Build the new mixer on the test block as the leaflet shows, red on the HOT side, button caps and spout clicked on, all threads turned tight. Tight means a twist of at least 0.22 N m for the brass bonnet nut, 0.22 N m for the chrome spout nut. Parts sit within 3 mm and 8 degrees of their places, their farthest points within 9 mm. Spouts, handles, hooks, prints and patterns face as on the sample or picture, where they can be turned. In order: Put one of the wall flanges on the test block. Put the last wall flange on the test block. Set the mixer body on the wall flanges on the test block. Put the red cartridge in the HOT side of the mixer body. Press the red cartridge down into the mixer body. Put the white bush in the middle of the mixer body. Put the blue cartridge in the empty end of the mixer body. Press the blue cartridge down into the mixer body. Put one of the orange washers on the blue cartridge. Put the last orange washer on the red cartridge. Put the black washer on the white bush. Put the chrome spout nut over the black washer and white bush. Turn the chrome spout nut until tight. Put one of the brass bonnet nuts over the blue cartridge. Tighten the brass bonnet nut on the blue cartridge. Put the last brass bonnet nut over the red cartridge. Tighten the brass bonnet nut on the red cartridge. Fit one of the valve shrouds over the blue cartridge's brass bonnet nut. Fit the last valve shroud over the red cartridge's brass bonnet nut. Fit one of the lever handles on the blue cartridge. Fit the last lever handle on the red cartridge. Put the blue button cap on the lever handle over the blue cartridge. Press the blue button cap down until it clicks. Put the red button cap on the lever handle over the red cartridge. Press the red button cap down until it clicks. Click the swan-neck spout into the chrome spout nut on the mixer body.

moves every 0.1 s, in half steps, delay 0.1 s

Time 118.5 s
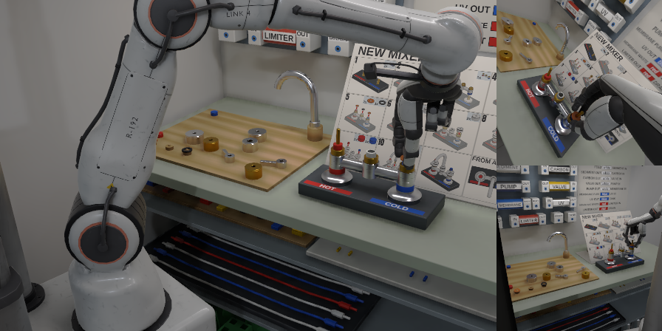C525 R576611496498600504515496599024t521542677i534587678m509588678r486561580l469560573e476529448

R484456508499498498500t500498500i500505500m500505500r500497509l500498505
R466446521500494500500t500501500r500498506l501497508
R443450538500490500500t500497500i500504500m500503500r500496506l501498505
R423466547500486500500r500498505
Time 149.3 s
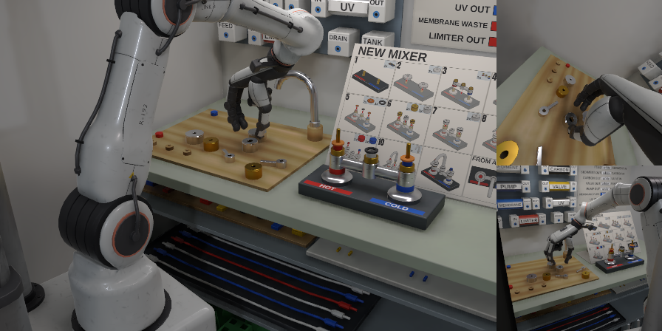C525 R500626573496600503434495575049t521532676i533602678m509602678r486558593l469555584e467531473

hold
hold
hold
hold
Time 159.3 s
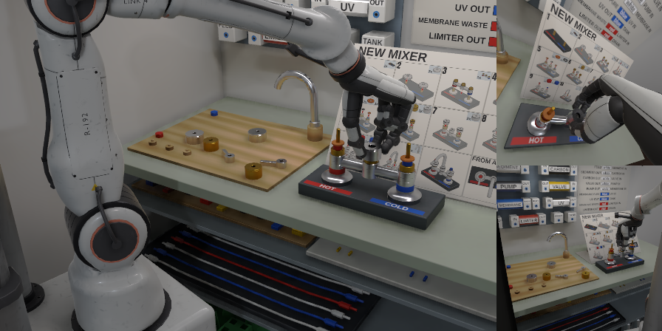C525 R561612507503600502590496543030t520539676i534590677m509591677r486560579l469559572e442523443

R498502501498540501500
R498502501498542501500
R498502501499548498500
R498502501499556498500
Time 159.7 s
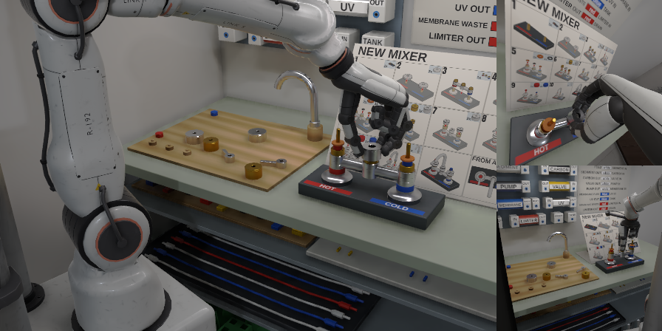C525 R561612507504600501599496511030t520540676i534590677m509591678r486560579l469559572e442523443

R501502502498562501500
R501502502498574501500
R501502502497582499500t503523494i497488497
R501502502497586499500
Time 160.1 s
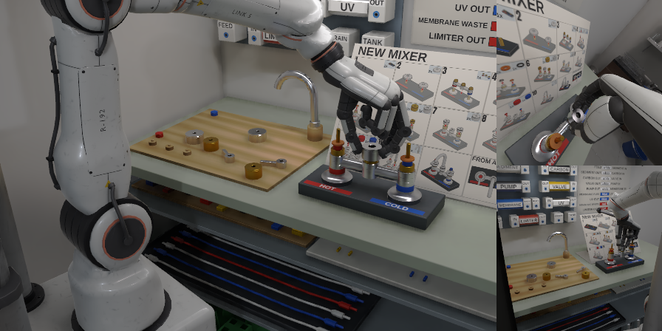C525 R561612507505600499591495458030t520540676i534590677m509591678r486560579l469559572e451523451

R503500501498588501500
R503500501499588503500
R503502501499588503500
R503502501498588501500
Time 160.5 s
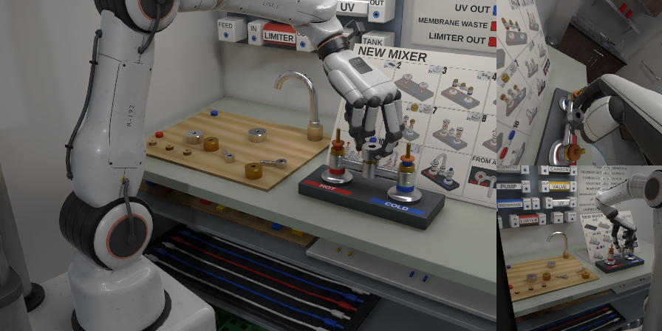C525 R562611507503600496546495411030t520539676i533590678m509591678r486560579l469559572e466529466

R502500499498586501500
R502500499499580503500
R502500499499572503500
R502500499501552502500
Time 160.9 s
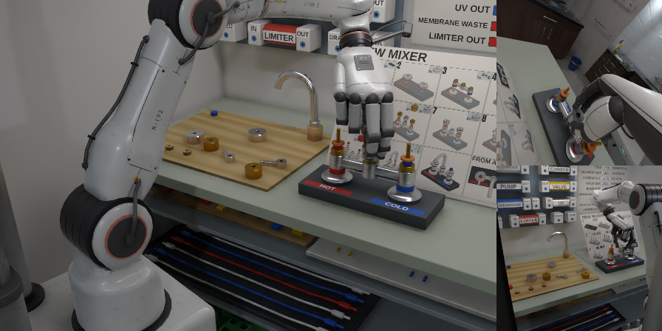C525 R562611507501600494487494401030t520540676i533591678m509591678r486560579l469559572e482540478

R499500498501530502500t504524493
R499500498501518502500
R500500500500510500500
hold
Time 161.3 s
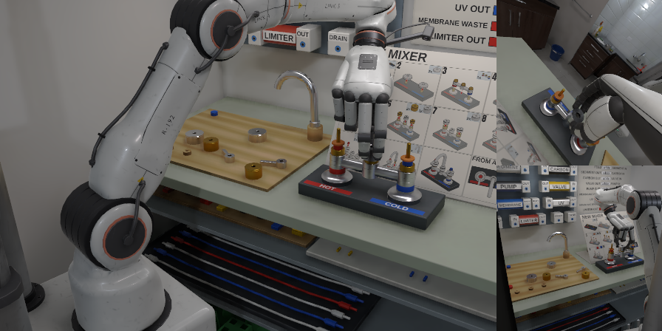C525 R562611507499600494471495404030t521540676i533591678m509591678r486560579l469559572e487543479

hold
Rt502514497i499492498m500493498
Rt500502500i500499500m500499500
Rt500499500i500501500m500501500
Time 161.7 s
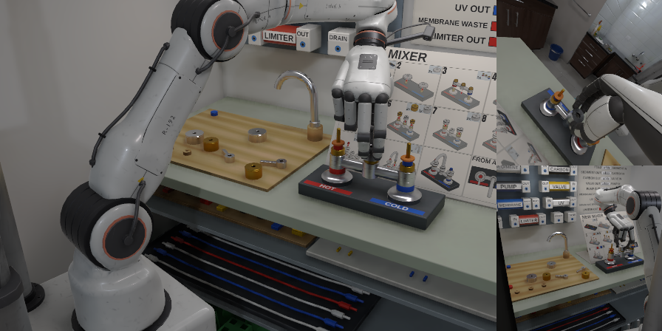C525 R562611507500600494471494405031t521539676i534591678m509591678r486560579l469559572e487543479

R499502498500498500500t500499500i500502500m500501500
R499502498498490501500t500498500i499502500m500502500
R500498500498478501500t500498500i500502500m500502500
R498496501498458501500t500495500i500506500m500506500r500499502l501498503
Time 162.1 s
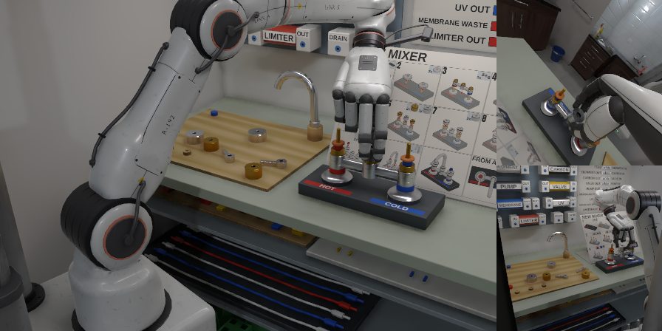C525 R562612507499600493479493402036t521537676i533594678m509595678r486560579l469559572e485542479

R497496499498440501500t500496500m500506499r500499505l500499505
R497496499497428499500t500498500r500496507l501496506
R497496499499420498500m500501500r500498508l501498507
R496496497502416499500r500500506l500500505
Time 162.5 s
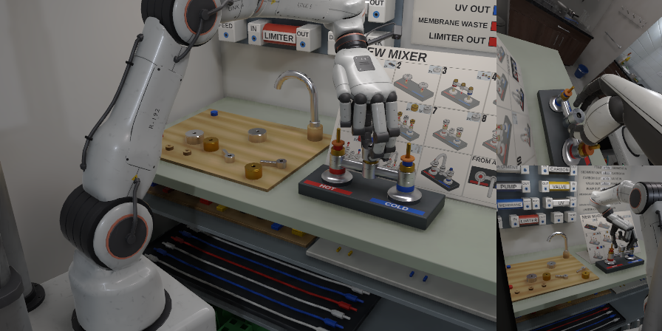C525 R562612507502600492531492405045t521533676i534599678m509600677r486557587l469555579e472533472

R496494497502414499500r500500506l500501504
R496494497501414497500r500500503l501500503
R495496498501414497500r500500503l501500502
R496496496504414498500r500500502l501499502
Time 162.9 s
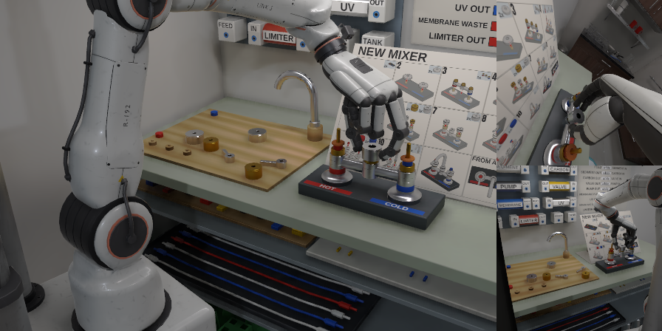C525 R562612507505600494582493444045t521533676i534599678m509600678r486557593l470556584e456525456

R497494495504414498500
R498494496504420498500
R496496497502428499500
R498496496502440499500
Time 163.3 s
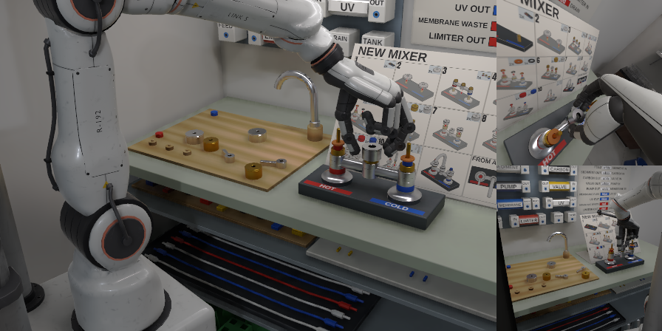C525 R561612508505600498600495501045t521533676i534599678m509600678r486557594l470555585e444523444

R500496496504450498500
R502496495504456498500
R500496496502460499500
R500498496502464499500
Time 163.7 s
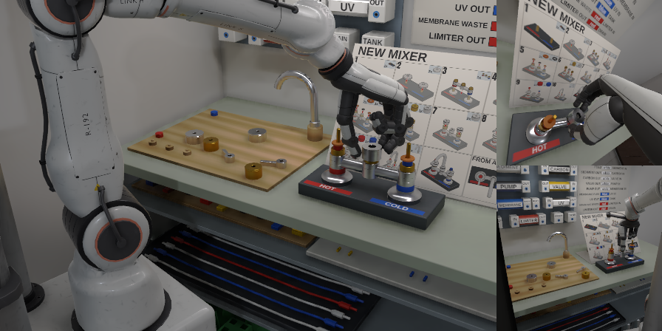C525 R561612507505600501593495536045t521534676i534599678m509600678r486557594l470555585e441523442

R501498497502464499500
R501498497503464501500
R501498497503464501500
R501498497503462501500
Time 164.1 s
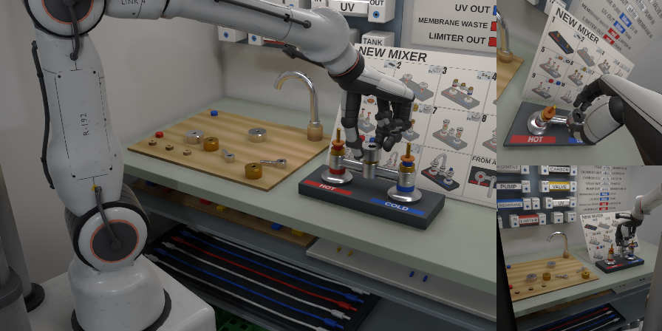C525 R561612507505600503580495560045t521534676i534599678m509600678r486557594l470555585e442523443

R501498497501458502500
R501498497500452500500
R501498497503448501500
R501498497503442501500
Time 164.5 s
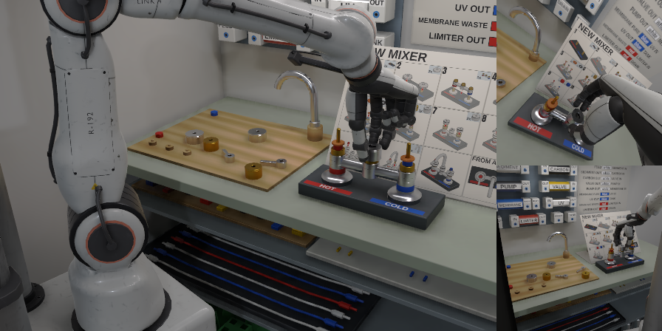C525 R561611507503600504554494584045t521534676i534599678m509600678r486557594l470555585e449523445

R504498498501436502500
R502498499501426502500
R501498497502418504500
R503500496500414504500
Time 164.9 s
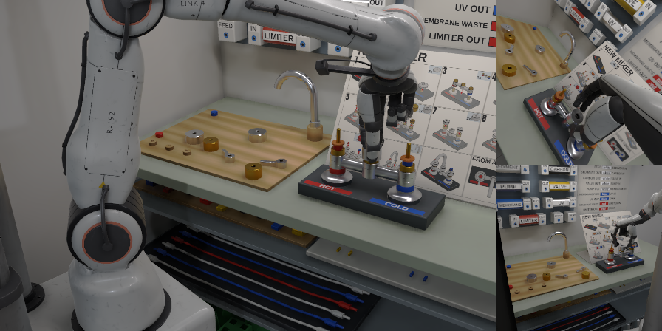C525 R561611507501600506502494600045t521534676i534599678m509600678r486557594l470555585e467526449

R504500498500414504500
R502500499500420504500
R500498500500430504500
R500498500497450504500
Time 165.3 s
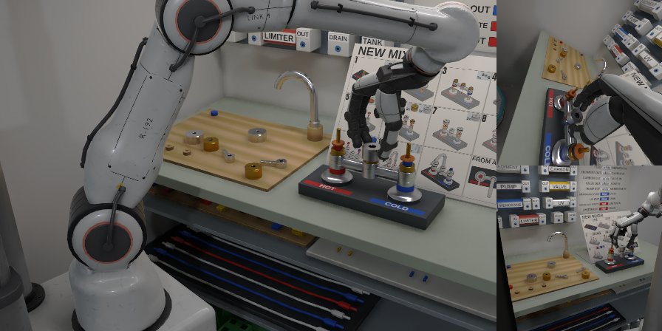C525 R561611507497600506445493583045t521534676i534599678m509600678r486557594l470555585e487535454

R500500500497470504500
R497498499499484503500
R497498499499492503500
hold
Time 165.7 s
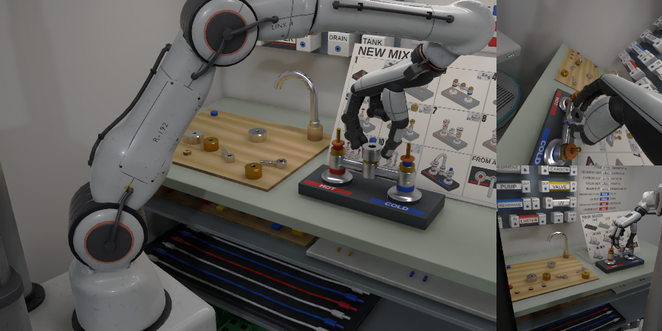C525 R561610507495600505432493573045t521534676i534599678m509600678r486557594l470555585e492539457

R499500498498498501500
hold
hold
Rt500501500i500497500m500498500
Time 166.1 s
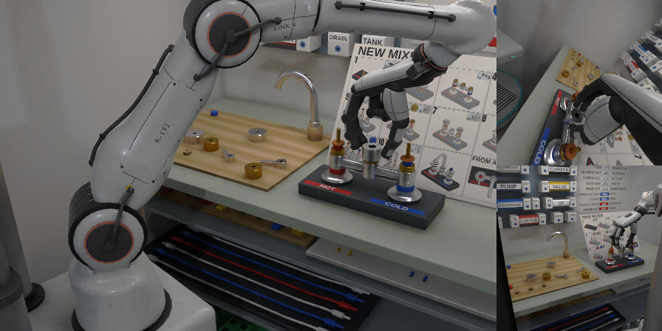C525 R561611507494600504432493573045t521534676i534599678m509600678r486557594l470555585e492539457

Rt500504500i500494500m500495500
Ri500494500
R497498499500502500500t500504500i500494500m500495500
R497498499500510500500t500504500i500494500m500495500
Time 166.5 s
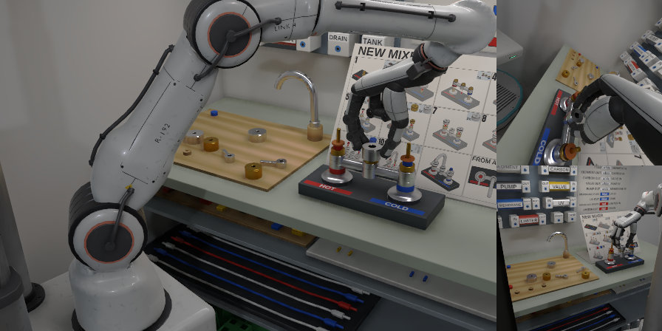C525 R561611507494600504432493573036t521537676i534594679m509594678r486557594l470555585e492539457

R499498498500522500500t500499500i500499499m500495500
R498500496500542500500m500499500
R496500497502560499500t502509498i499493498m500497498r500500498l500501498
R496498497501576497500t502519496i498488498m500492497r500500496l501500496
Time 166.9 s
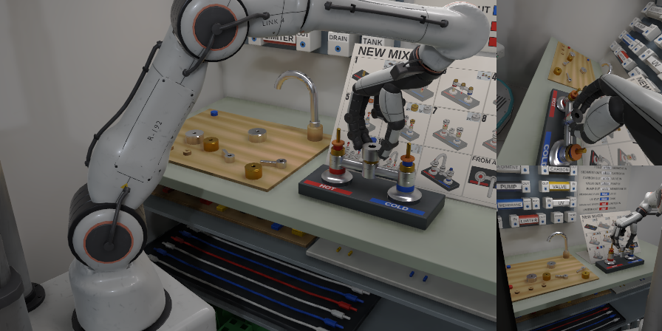C525 R561611507495600505457493590034t521537676i534592678m509592678r486557594l470555585e484533453

R496498497501584497500t503526493i498486497m500488495r500500496l501501496
R495498498501586497500r500500496l501501496
R495498498500584496500t503525493i498486496r500500496l501501496
R496498500500580496500r500500496
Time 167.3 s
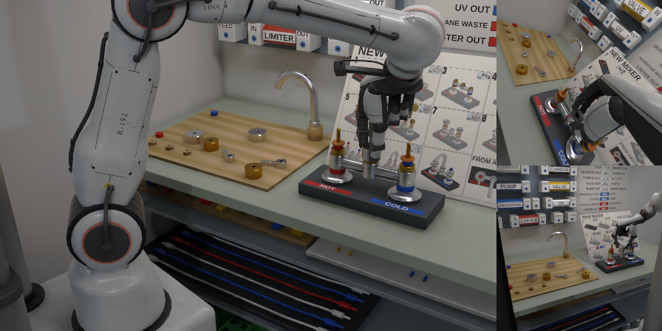C525 R561611507498600506519495598030t520539676i534590678m509591677r486557588l470557579e463525448

R496498500500574496500t504525493r500501496l500501497
R497498499500564496500r499501496l500501497
R497498499500556496500
R497498499498550496500t505525493i497487496r499501496l500501497
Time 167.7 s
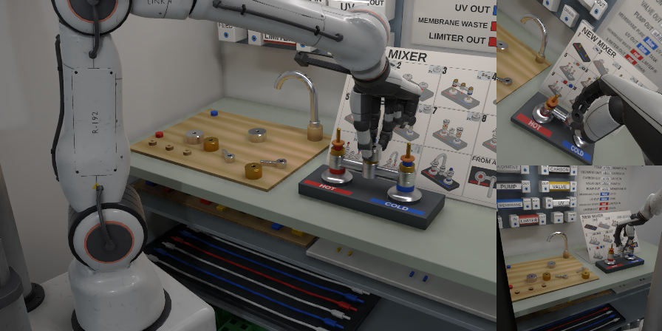C525 R561611507502600505564495577030t520539676i535590678m509591677r486558584l470558575e447523445

R497498499498544496500
R498498501499540498500
R498498501499538498500t505525493r500502498l500501498
R498498501497538499500
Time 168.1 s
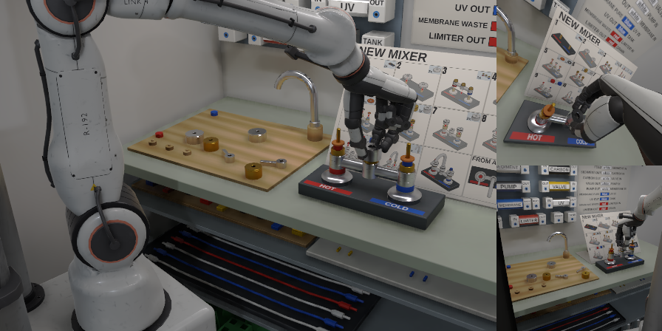C525 R561612507504600504585494553030t520539676i534590678m509591677r486559581l469559573e442523443

R498498501497538499500
R498498501499538498500
R498498501499538498500
R498498501497542499500
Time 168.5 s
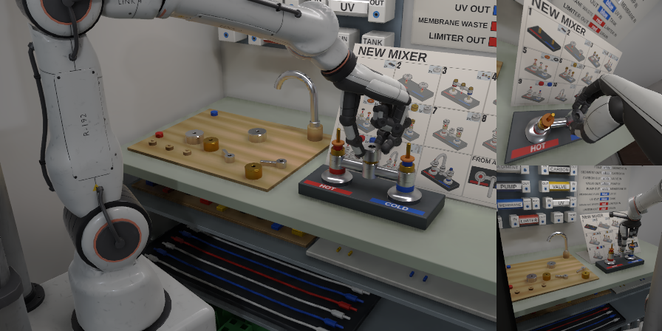C525 R561611507506600502596494526030t520539676i534590678m509591677r486560580l469559572e440523442

R499498503497548499500
R499498503497556499500
R499498503497566499500
R502498504498578501500
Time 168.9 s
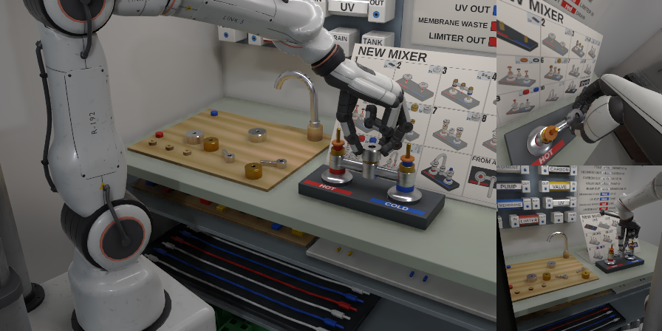C525 R561611507506600499598493484030t520539676i534590678m509591677r486560580l469559572e445523446

R502498504498584501500
R501498502496586500500
R501498502496582502500
R502498504498574501500
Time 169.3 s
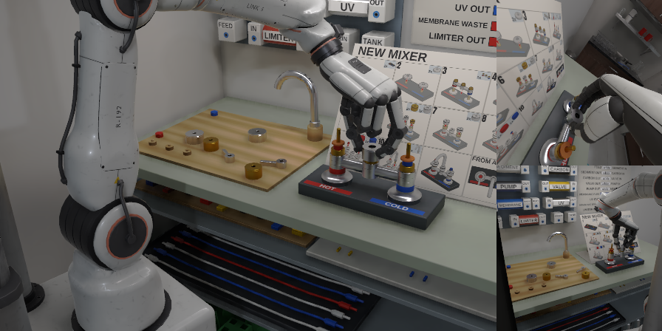C525 R562611507505600495570493429030t520539676i534590678m509591677r486560580l469559572e459526460

R501498502498556501500
R501498502498534501500
R500498500499518503500
R500498500499510503500
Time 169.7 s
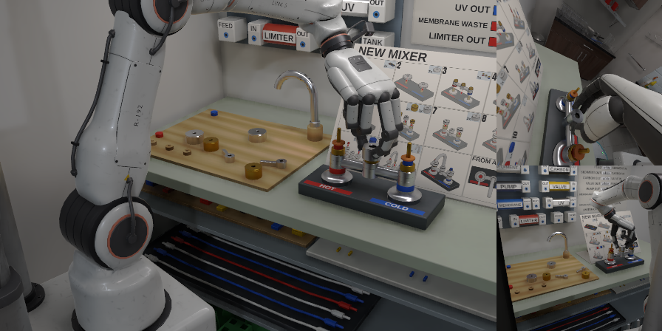C525 R562611507504600493546492411030t520539676i534590678m509591677r486560580l469559572e467530468

hold
R499498498500502500500
hold
Rt506521494i498489497m499491497r500501499
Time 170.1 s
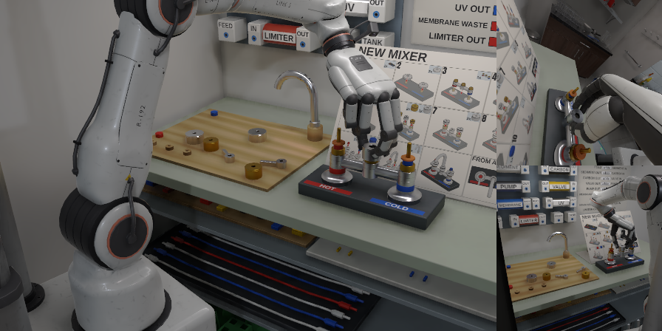C525 R562611507503600493543492410030t520539676i534590678m509591677r486560580l469559572e468530468

Rt505517496i499491498m500493498
Rt502508498i499496499m500497499
Rt499500500i500499500m501500500r500499500
R500498500t499499500i500501500m500501500
